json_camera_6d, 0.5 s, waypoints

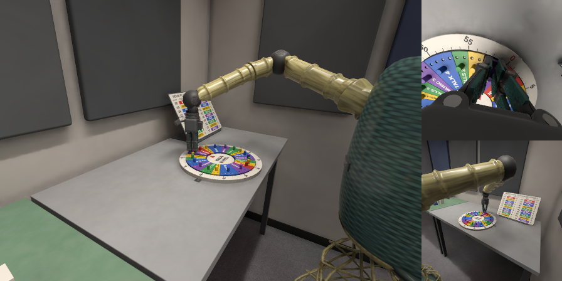R -91 31 1024, -2 95 31, 16 -30 94, 11. Camera 417, 5 -94 -33
{"arm": {"position": [-0.091, 0.031, 1.024], "rotation": [-0.988, -0.069, 0.141, 0.155, -0.305, 0.940], "gripper": 0.011}}

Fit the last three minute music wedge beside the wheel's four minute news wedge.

{"arm": {"position": [-0.091, 0.038, 1.026], "rotation": [-0.988, -0.070, 0.141, 0.155, -0.305, 0.940], "gripper": 0.000}}
